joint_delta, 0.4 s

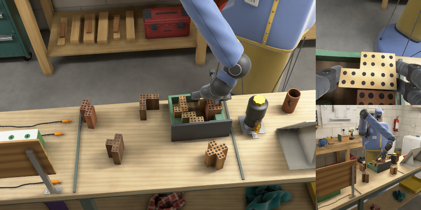R joints 123 5 -131 105 -68 50 49, 595 -41 89, -43 -30 -85, -57 82 0, 77, tips 0 -51 176, 15 49 178, -15 49 178. Torso joints 614. Base. Camera 1534 279 1258, -53 -33 -78, -49 87 -3

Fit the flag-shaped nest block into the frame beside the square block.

R500502501501501500500512t500493500i500506500m500506500 B500500500
